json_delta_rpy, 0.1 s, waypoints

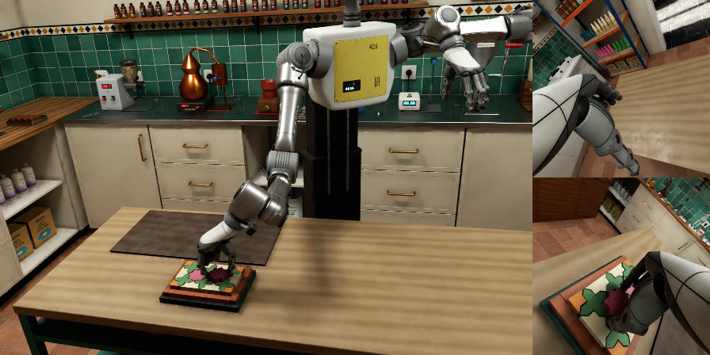R 541 -687 900, 0 0 -100, -27 -96 0, 29, tips 13 18 134, 16 78 135, 7 48 68, -11 47 60. L 565 46 1263, 0 0 -100, -100 0 0, 104, tips 9 10 133, 25 -112 135, 6 -113 135, -11 -113 131. Base. Camera 1588 -875 1631, -87 29 -40, 34 94 -7

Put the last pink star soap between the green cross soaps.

{"right": {"position": {"x": -0.1, "y": 0.0, "z": -0.8}, "rotation": {"roll": 0.2, "pitch": -0.1, "yaw": -0.2}, "grip": 0.35, "thumb": {"thumb_x": -1.0, "thumb_y": -5.0, "thumb_z": 0.0}, "index": {"index_x": 0.0, "index_y": 10.0, "index_z": 0.0}, "middle": {"middle_x": 0.0, "middle_y": -1.0, "middle_z": 6.0}, "ring": {"ring_x": 0.0, "ring_y": -2.0, "ring_z": 5.0}}, "left": {"position": {"x": -0.3, "y": 0.4, "z": 0.2}, "rotation": {"roll": 0.0, "pitch": -0.1, "yaw": 0.0}}, "base": {"forward": 0.0, "left": 0.1, "turn_left": 0.0}}
